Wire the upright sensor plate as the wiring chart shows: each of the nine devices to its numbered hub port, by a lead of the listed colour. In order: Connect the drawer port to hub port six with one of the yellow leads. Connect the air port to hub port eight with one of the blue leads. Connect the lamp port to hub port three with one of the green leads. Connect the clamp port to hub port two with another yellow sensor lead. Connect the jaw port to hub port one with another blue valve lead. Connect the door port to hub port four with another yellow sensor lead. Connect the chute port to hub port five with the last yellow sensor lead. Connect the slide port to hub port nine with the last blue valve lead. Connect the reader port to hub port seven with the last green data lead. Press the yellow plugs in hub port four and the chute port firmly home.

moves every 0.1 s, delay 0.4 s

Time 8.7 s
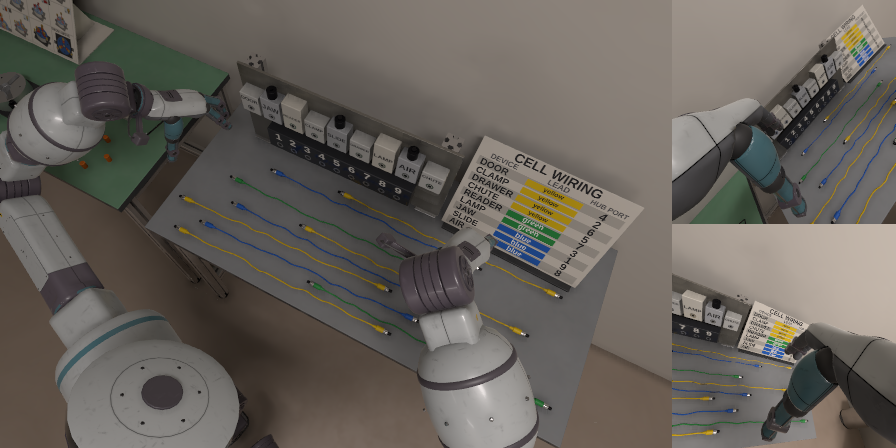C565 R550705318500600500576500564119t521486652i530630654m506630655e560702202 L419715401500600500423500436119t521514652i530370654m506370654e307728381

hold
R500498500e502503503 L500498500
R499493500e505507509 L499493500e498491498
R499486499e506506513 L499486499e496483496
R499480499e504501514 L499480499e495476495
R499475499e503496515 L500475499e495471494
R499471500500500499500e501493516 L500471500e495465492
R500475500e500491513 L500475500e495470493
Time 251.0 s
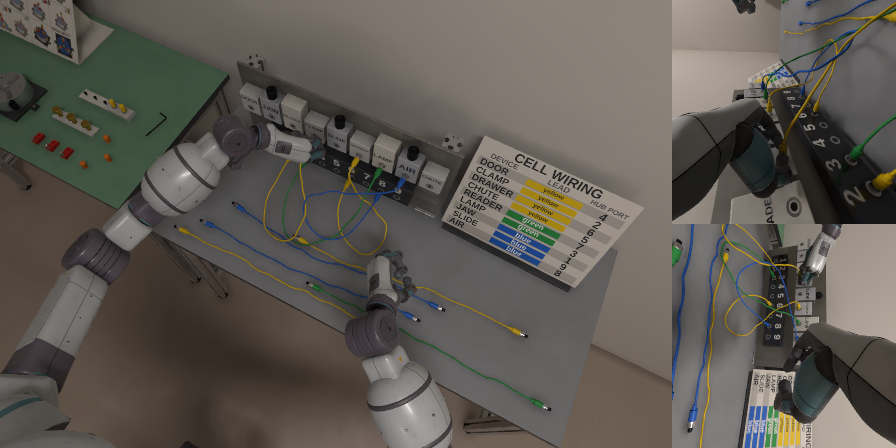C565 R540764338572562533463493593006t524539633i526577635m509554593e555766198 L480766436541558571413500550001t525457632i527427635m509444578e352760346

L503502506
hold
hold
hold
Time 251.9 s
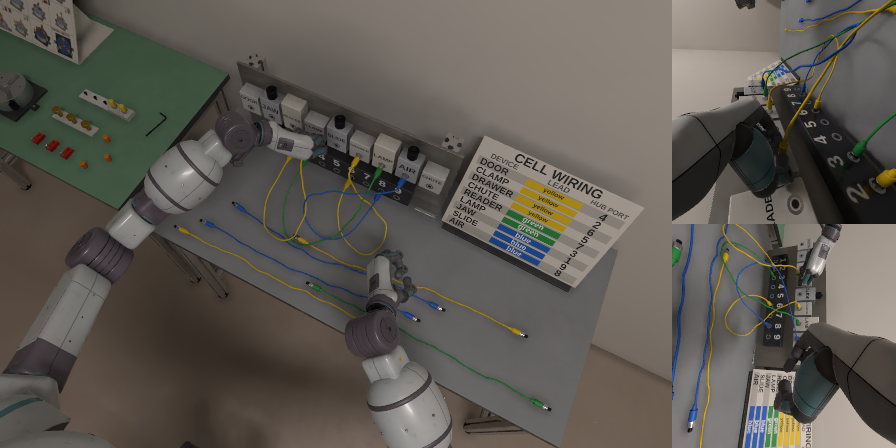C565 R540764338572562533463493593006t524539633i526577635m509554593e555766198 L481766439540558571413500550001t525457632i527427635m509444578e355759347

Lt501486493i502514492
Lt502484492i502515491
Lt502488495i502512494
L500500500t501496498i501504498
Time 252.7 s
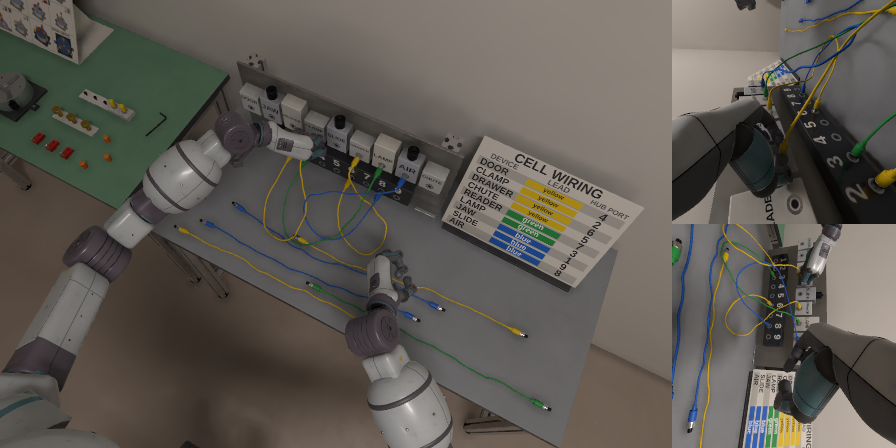C565 R541764338572562533463493593006t524539633i526577635m509554593e555766198 L481766438540558571413500549000t524456633i529427636m509444578e353758347

R510514498500509499500 L479488464500499500500t501503500i500496500m500501504
R511515499500510499500 L478493461500495500500t500503500i499496499m500502509
R511516499500510500500 L479499463499490499500t500502500m500501510
R511516499500511500500 L479506469499485499500m500501509
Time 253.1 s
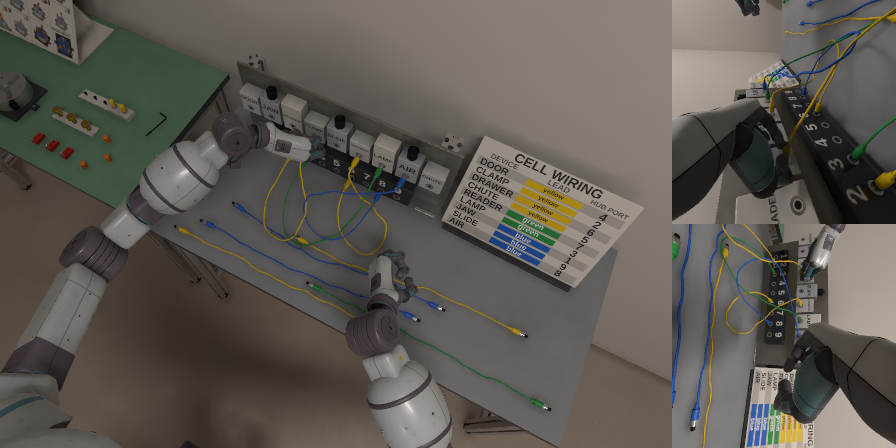C565 R543767338573562529468493594006t524539633i526577635m509554593e554768198 L478763433540558571413500549002t524458633i528426636m509444578e346759346

R511516498500511499500 L479511475499483499500i499500500m500500506
R510515499500511499500 L479515481499482499500
R510515499500511499500 L479516487500481499500
R510515499500511500500 L479517491500480499500
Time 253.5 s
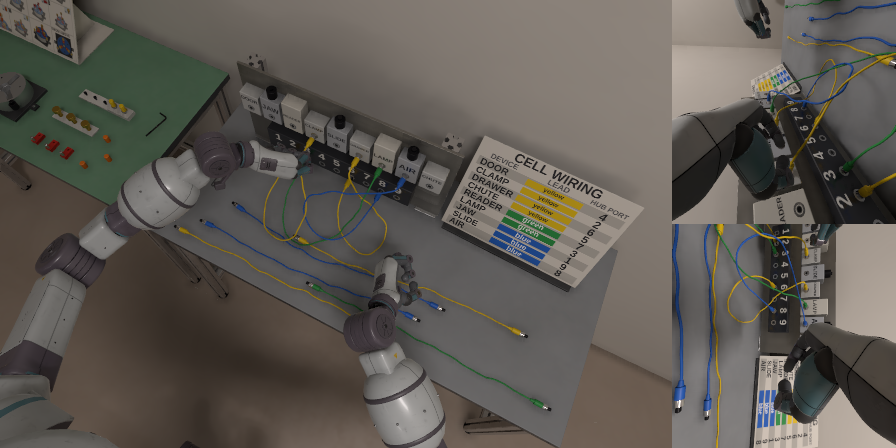C565 R548773337576562519481493598006t524539633i526577635m509554593e551773200 L469761418533558575408501540006t524460633i527422635m509446588e332764341

R510515499500511500500 L480518493500480499500m499500501
R510514499500511499500 L480519496500480499500
R509514499500510499500e493506510 L480520497500481500500
R509515499499510499500e493506509 L481520498500481500500
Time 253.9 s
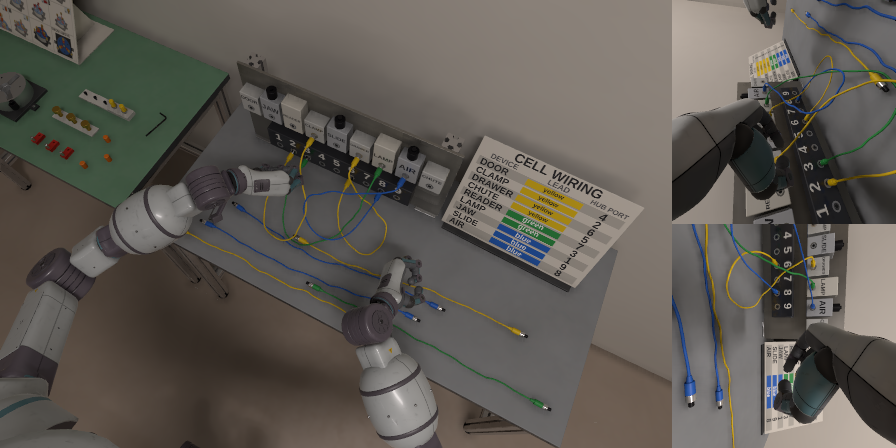C565 R552779335578562507497493600006t524539633i526577635m509554593e548778204 L459767411513558580401503514006t524461633i526423635m509446592e328773335

R510515499500511500500e492507510 L481519499500480500500
R509516499500511500500 L481521500500480500500
R510516499500511499500 L482521500500480500500
R509516499500510499500 L482521501500480500500
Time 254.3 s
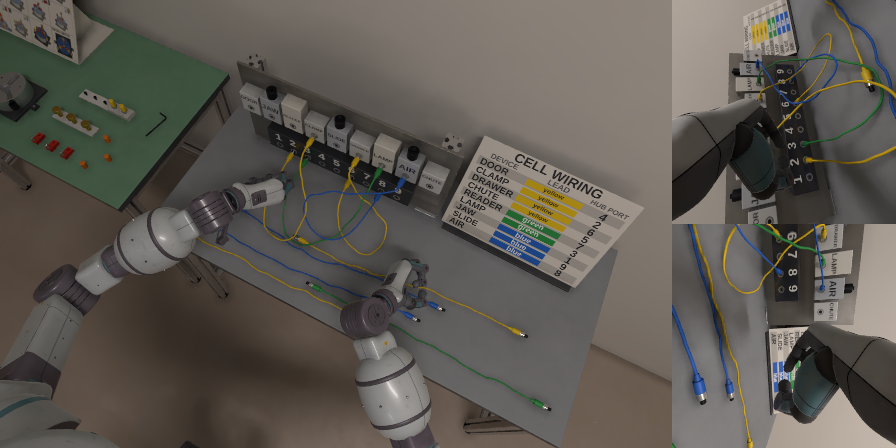C565 R556786334579561495512493599006t524539633i526577635m509554593e544781207 L449775409492559580401505487006t524461633i526423635m508446593e329783328

R509518499500510500500 L482522501500480500500
R509518499500510500500 L481523501500480500500
R508518499500510500500 L481525500499481500500
R508518499500509500500 L482527501499481500500
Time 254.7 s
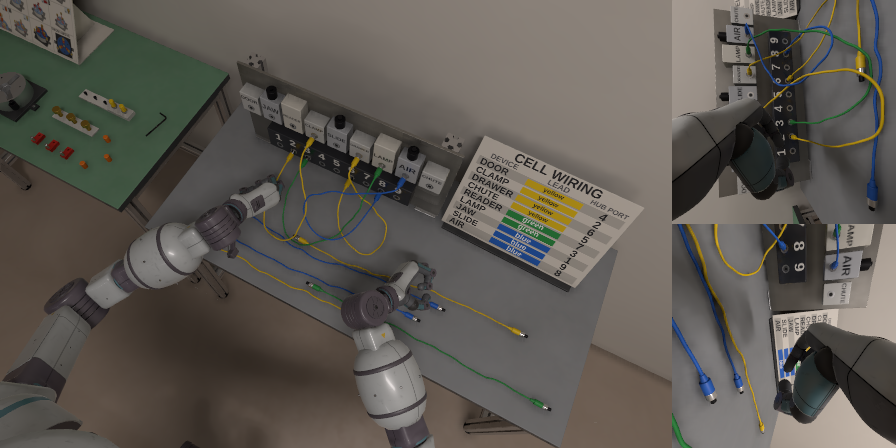C565 R560792333577561482528493596006t524539633i526577635m509554593e541785211 L440783409471560575409506460006t524461633i526423635m508446593e334791322

R507517499500506500500 L482528502500481500500
R506514499499503499500 L484529503500483500500
R504512499 L485527503500487500500
R503510499500500500500e501500497 L489524503499492501500
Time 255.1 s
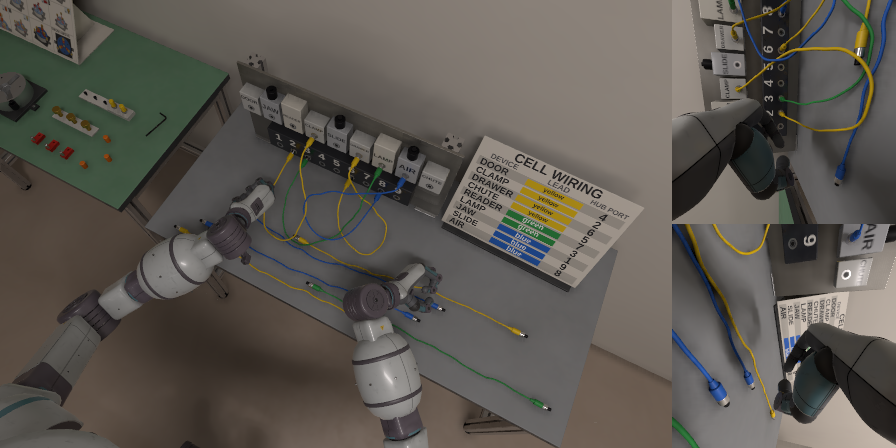C565 R564799332574562472540493591006t524539633i526577635m509554593e538787214 L432791408455561565421507439006t524461633i526423635m508446593e338796318

R502508499e502499497 L492519503
L497510502
hold
hold
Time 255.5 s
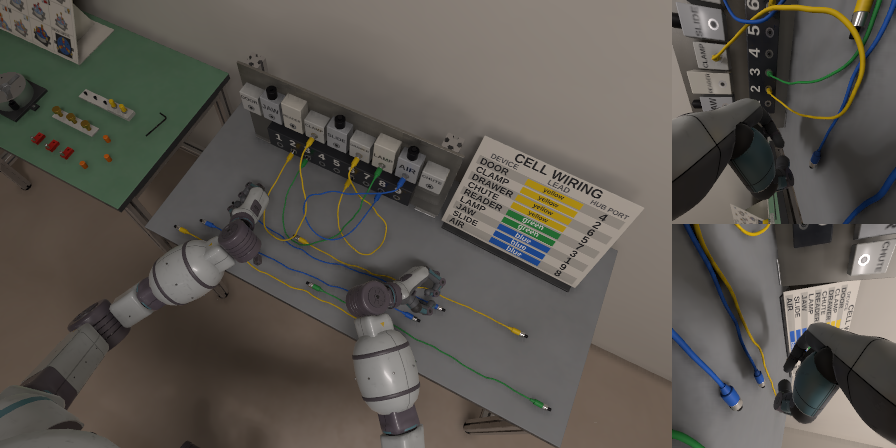C565 R566806332572561468545493589006t524539633i526577635m509554593e536789215 L424804409441562551439508421006t524461633i526423635m508446593e342802312

hold
R503509499 L498509502
R505517498 L496517503e493501497
R506520497 L495519503
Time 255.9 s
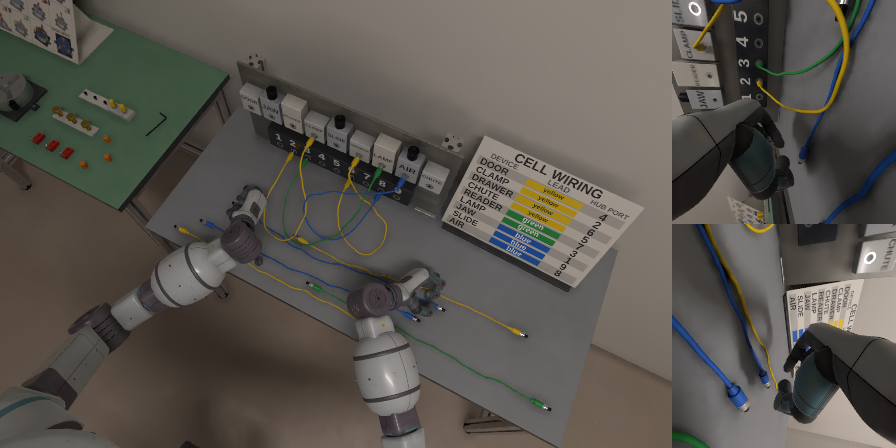C565 R567807332572561468545493589006t524539633i526577635m509554593e536789214 L422807410439561550441507420006t524461633i526423635m508446593e342802312

R506514497 L495514503
R503512498 L497512502
R501510499 L499510501
R500509500 L501509500
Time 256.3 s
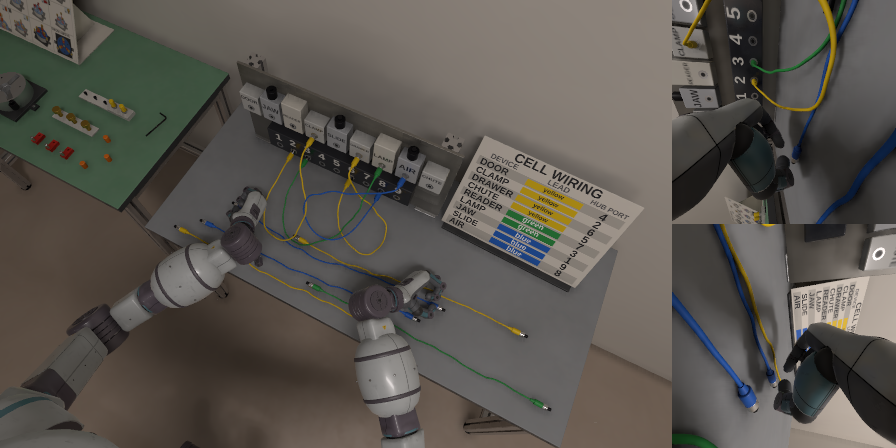C565 R568812331572561468545493589006t524539633i526577635m509554593e535790213 L421812410439561550441507420006t524461633i526423635m508446593e341802311

R500508500 L500508500
R500505500 L500505500
R500505500500501500500 L500505500500501500500
Lt501501501
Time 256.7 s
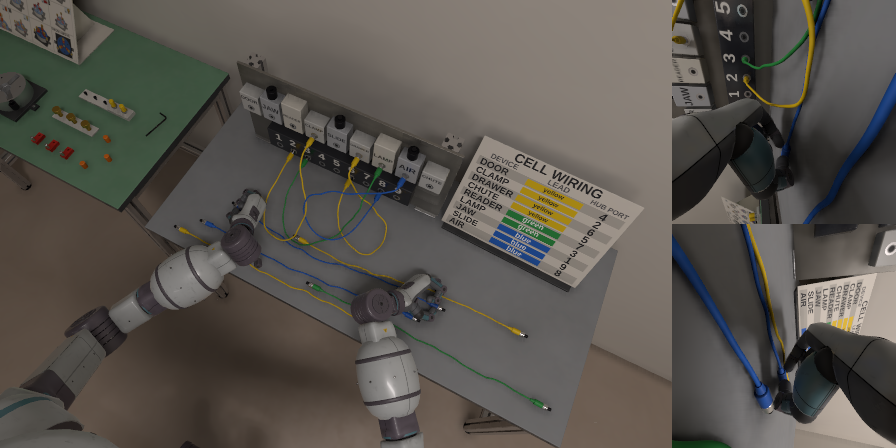C565 R569817330572561468545493589006t524540633i526577635m509554593e535791211 L420817411439562550441507420006t524461633i526423635m508446593e340803309

Lt502501501
Rt502501500i500499500 Lt501499501i500502500
Rt502504500i501495500 Lt501496501i500505500
hold
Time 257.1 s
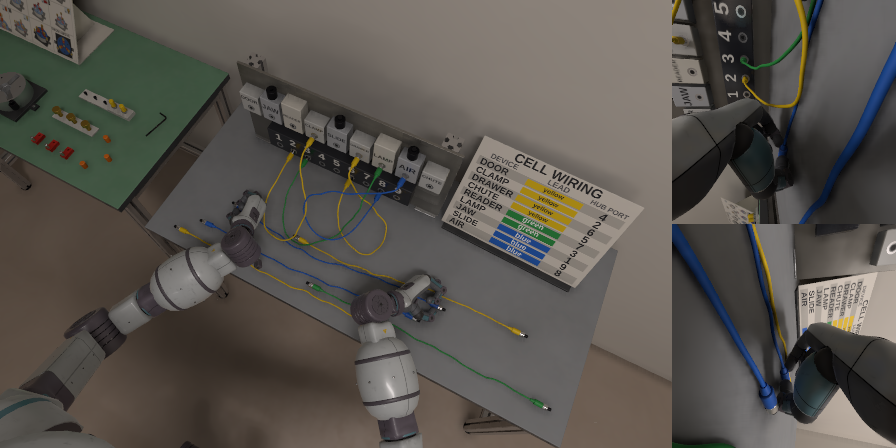C565 R569817330572561468546492588006t523540633i526577635m509554593e534791212 L420817411440561551440507420006t523460632i526422635m508446593e339803309

Lt501496500i501505500
Rt500498501i500498500 Lt501497500i501506500
R500505500t501503499i501495498m500500499 L499505500t501502500i500501500
Rt502508496i502491495m500499496 Lt501497498i501506497m500500498
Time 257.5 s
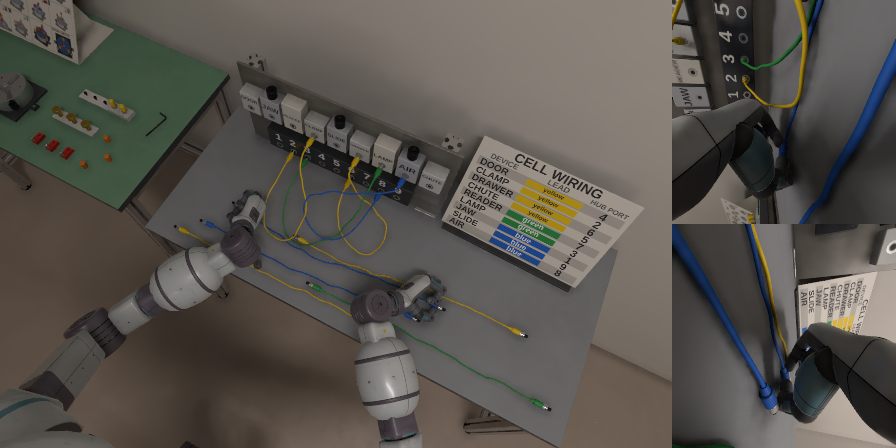C565 R569817330572561468546492588003t523542633i526576635m509554593e534792212 L420817411440562551440507420003t523458633i526423636m508446593e339803309

Rt502512494i502487493 Lt502492495i502510494m501501496
R500504500t502511495i502487494m500500496 L500504500t502488494i503514493
R498499500m500500496 L501499499i502512494m500500496
R497493501500500500500m500500496 L502493498500500500500i502513494m500500496
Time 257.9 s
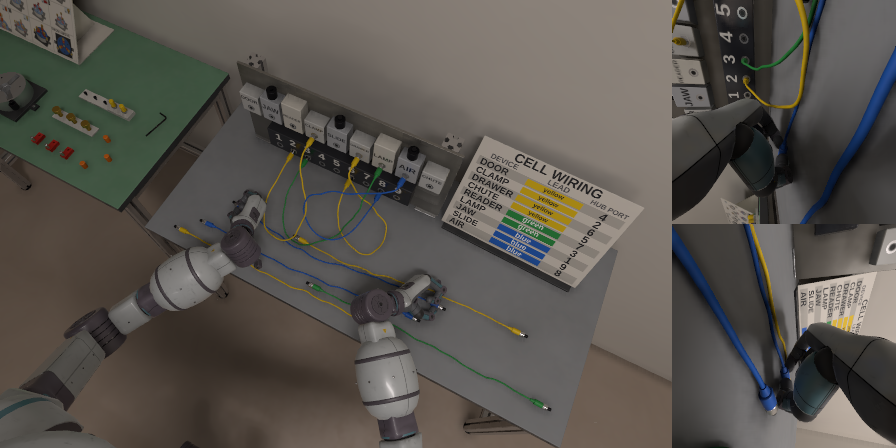C565 R569817330572561468546492588001t524543633i527575635m509554592e534792212 L421817411440562551440508420002t524457633i526424636m508446593e339803309

R495485503t502512494m500500496 L504485497t502488494m500500496
R494480503t501508496i502491496m500500496 L505480496t501491496i502509496m500500496
R493480503t500504498i501494498m500500496e503494507 L506480495t501495498i501505498m500500496
R494483503m500500496 L506483496m500500496
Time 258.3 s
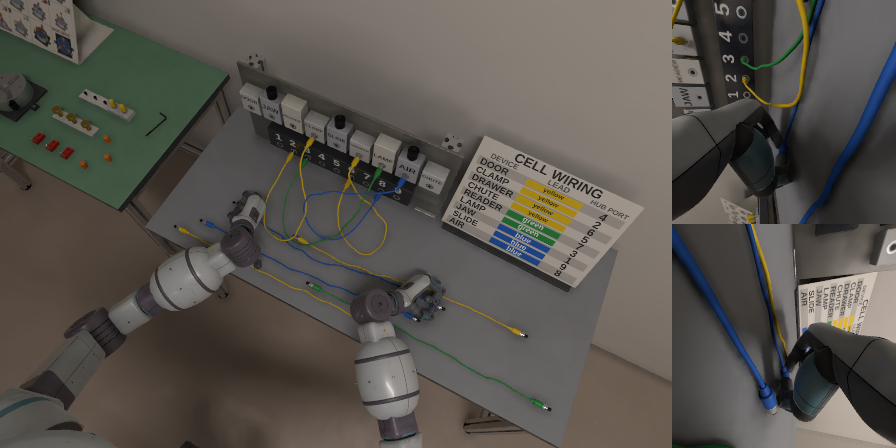C565 R569817330572562467546493588000t524544633i527574635m509554587e534792212 L420817411440562551440507420000t524456633i527426635m509446588e339803309

R497489502m500501497 L504489498m500500496
R499497501t501505498 Lm500499497
hold
hold
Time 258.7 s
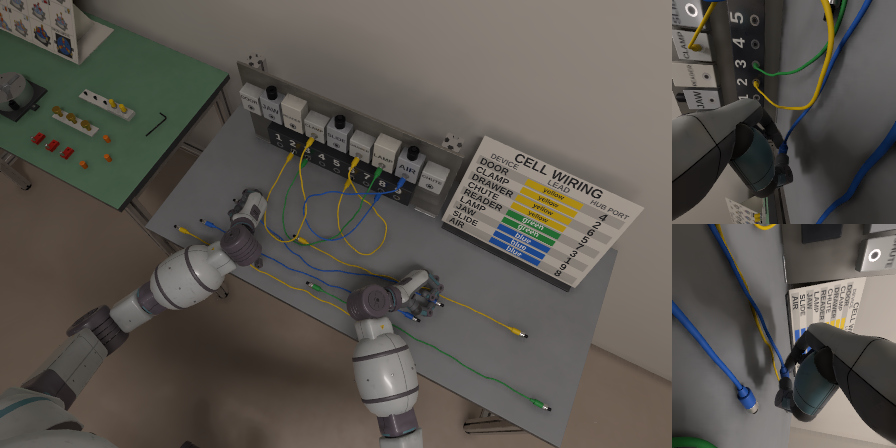C565 R566809332572561468546492588000t524543633i527573635m509554582e535790214 L423809409440562551440508421000t524456633i527426635m509446583e341803310

Lm500499499
R499499498 L499499498
R493496492 L497496489
R486491483 L493491478e489502496
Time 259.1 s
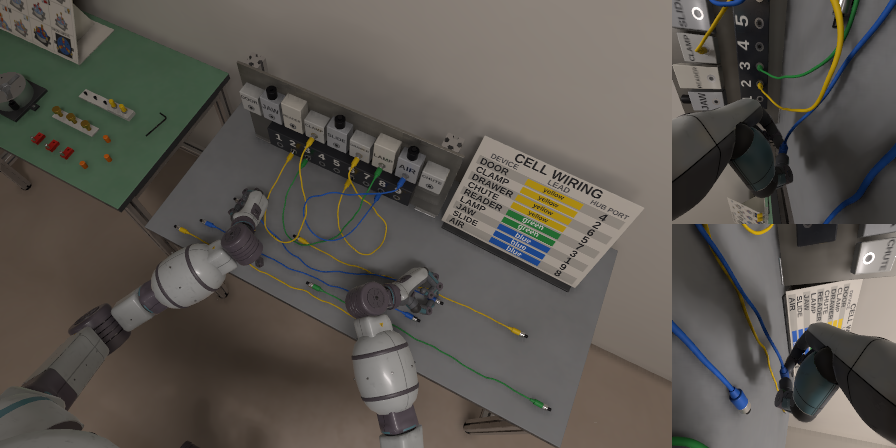C565 R566807332572561468546492588001t524543633i527573635m509555579e535789215 L423808409440562551440508420000t524456633i527426635m509445579e342802311

R479486475 L490486467e485503493
R475482469t501506497m500501499 L487480460i501506497e484503491
R471478468t501508497i501493497 L487476457t500493497i501507497e486503491
R469474471t501509496i502492496 L486470460t501492496i502509496
R468468480t501510495i502490495 L488462470t501490495i502510495
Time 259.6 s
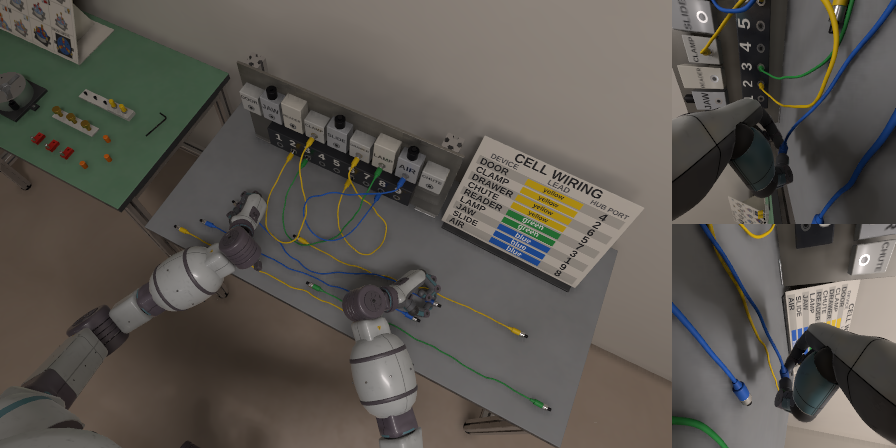C565 R562805328572562468546492588001t524543633i527573635m509555579e536790210 L421805403440562551440508421001t524456633i527426635m509445578e338803309

R469462490499500500500t501511494i502489494e501495515 L490455481t502489494i502511494
R473458503499497500500t502513494i502488493 L494454496499505500500t502487494i502512494
R478458513498492500500 L497459508499511499500
R480460522498487500500t502514494i503487494 L500466517500515499500i502513494
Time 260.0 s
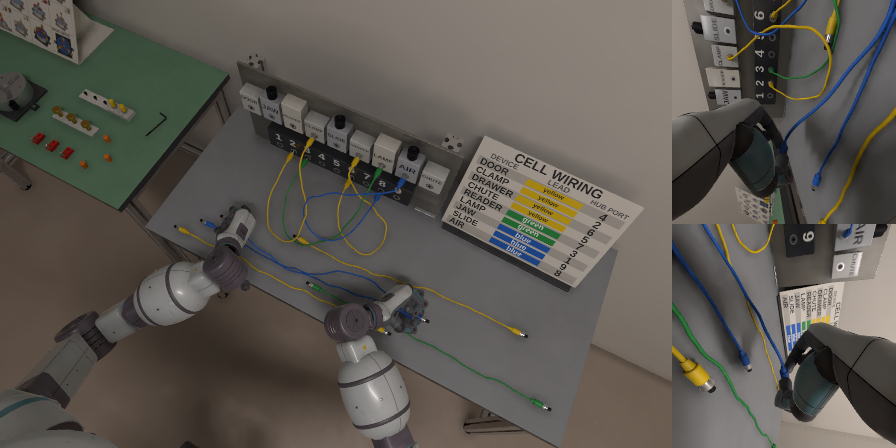C565 R552797316572562469545491589001t524543633i527573635m509556578e537790205 L417796388441562552439508421000t524456633i527426635m509445578e333804306

R481464527498484500500t501512494i502488494 L503473522500518498500
R481472530499482500500t501514493i502487493e505487520 L507484526500519498500e475482511
R480478532499482500500 L509494528500520497500
R480485533499481500500 L511504527500520497500
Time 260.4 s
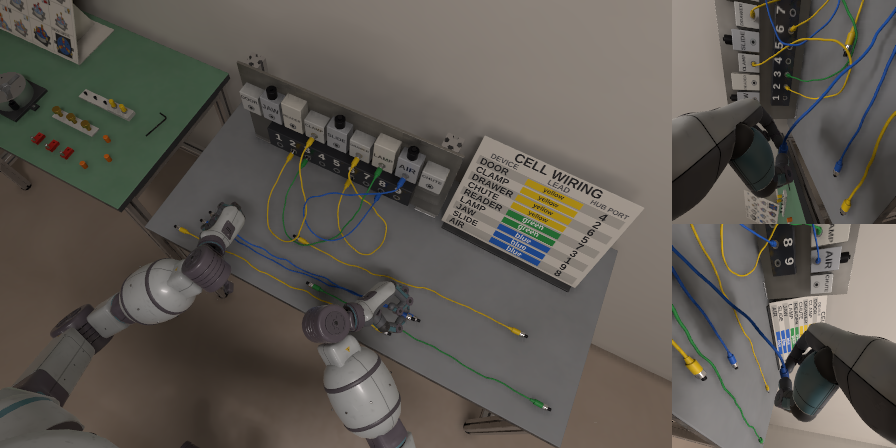C565 R539778317575561475537492592001t525544633i527573635m509556578e538786215 L414776385447562558431508428000t524456633i527426635m509445578e330798312

R479489534500481500500 L511511525500520497500
R479493533500481500500 L511514523500520497500
R480496533500481500500 L511515522500520497500
R480498533499481500500 L511516522501521497500
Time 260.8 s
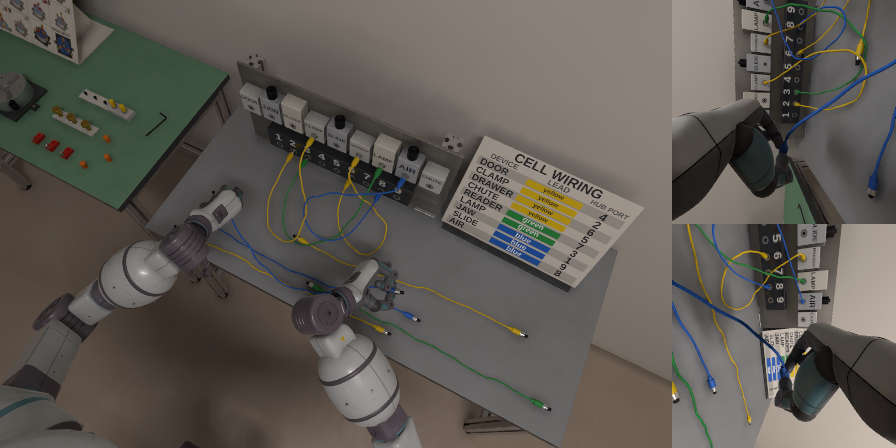C565 R532767329579560490516494598000t525544633i527573635m509556578e539783222 L418771395463563568417510446000t524456633i527427636m509445578e322793316

R480499533499481501500e503492508 L511516522501521497500
R480500533500481501500 L511515523500520497500
R480500532500480500500 L511514523499520497500
R480501533499480500500 L512515524500521497500
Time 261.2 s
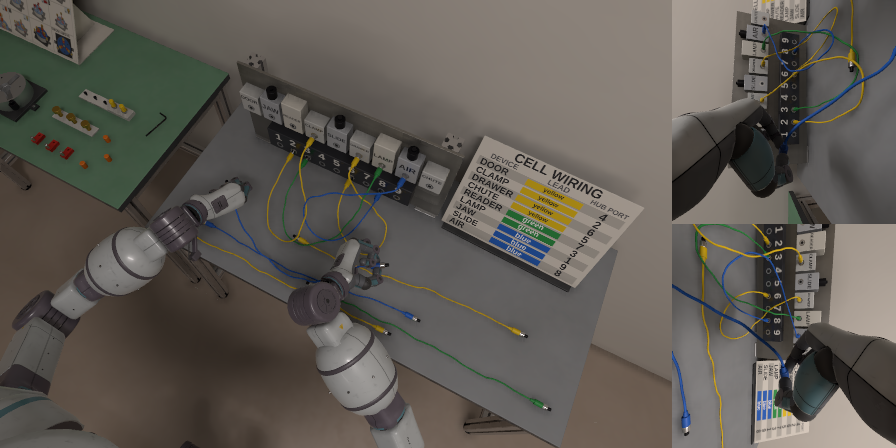C565 R523764344579560511490496599000t525544633i527573635m509556578e538780227 L423776405485564575405512470000t524456633i527427636m509445578e313788316

R480500533499481501500 L511514525500521496500
R480500533500481501500 L511514525500519497500
R481500532500482501500 L511512526500518497500
R481501532500482501500 L512513527499518497500e521493517
